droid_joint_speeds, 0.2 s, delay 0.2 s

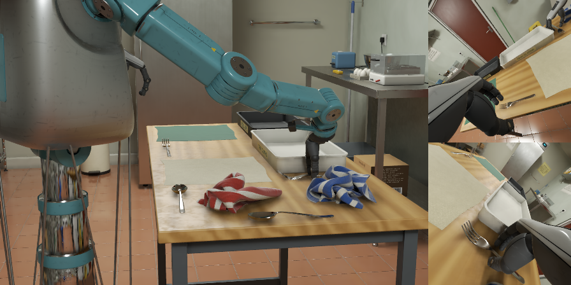R joints 40 35 -25 44 79 -60 -69, 530 -383 18, 0 0 -100, 70 72 0, 26, tips 15 27 124, 21 67 125, 4 68 125. L joints 16 34 -26 144 24 -101 35, 350 176 200, -1 0 -100, -97 23 1, 45, tips 15 -17 124, 21 -77 125, 4 -77 125. Torso joints 458. Base. Camera -715 -1369 437, 66 73 -21, 74 -67 -1

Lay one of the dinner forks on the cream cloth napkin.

[0.00, 0.00, 0.00, 0.00, 0.00, 0.00, 0.00, 0.80, -0.001, 0.027, 0.000, 0.000, -0.017, -0.001, 0.000, -0.018, -0.002, 0.00, 0.00, 0.00, 0.00, 0.00, 0.00, 0.00, 0.53, 0.000, 0.000, 0.000, 0.000, 0.000, 0.000, 0.000, 0.000, 0.000, 0.000, 0.000, 0.000, 0.00]
